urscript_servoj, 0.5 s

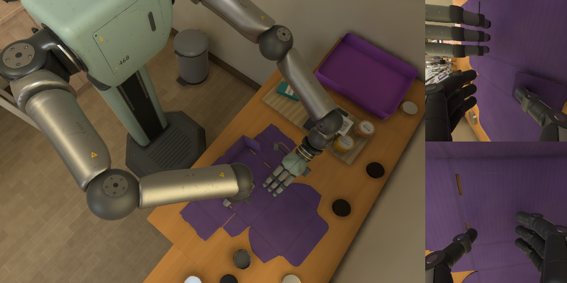R joints 89 16 -113 78 -61 7 66, 584 -62 39, 1 11 -99, 6 99 12, 56, tips 0 -38 144, 23 37 147, 0 37 147, -23 36 146. L joints 72 15 -89 33 -60 43 17, 666 41 60, -7 -77 -63, 4 63 -78, 57, tips 0 38 145, 23 -37 147, 0 -37 147, -23 -37 147. Torso joints 782. Base. Camera 618 -241 957, -24 28 -93, 75 66 0
servoj([1.5565, 0.2824, -1.9757, 1.3528, -1.0580, 0.1140, 1.1536]) # right
rq_move(141) # right
set_thumb([0.000, -0.038, 0.144]) # right
set_index([0.023, 0.037, 0.147]) # right
set_middle([0.000, 0.037, 0.147]) # right
set_ring([-0.023, 0.036, 0.146]) # right
servoj([1.2547, 0.2536, -1.5521, 0.5738, -1.0474, 0.7478, 0.3034]) # left
rq_move(139) # left
set_thumb([0.000, 0.038, 0.145]) # left
set_index([0.023, -0.037, 0.147]) # left
set_middle([0.000, -0.037, 0.147]) # left
set_ring([-0.023, -0.037, 0.147]) # left
set_torso([0.782])
set_base([0.000, 0.000, 0.0000])

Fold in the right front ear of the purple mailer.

servoj([1.5322, 0.7843, -1.8748, 1.7404, -0.8626, 0.1399, 1.0518]) # right
rq_move(127) # right
set_thumb([0.000, -0.042, 0.145]) # right
set_index([0.023, 0.039, 0.147]) # right
set_middle([0.000, 0.039, 0.147]) # right
set_ring([-0.023, 0.040, 0.146]) # right
servoj([1.2573, 0.4251, -1.3278, 1.0974, -1.2332, 0.1837, 0.5277]) # left
rq_move(142) # left
set_index([0.023, -0.036, 0.147]) # left
set_middle([0.000, -0.036, 0.147]) # left
set_ring([-0.023, -0.036, 0.147]) # left
set_torso([0.783])
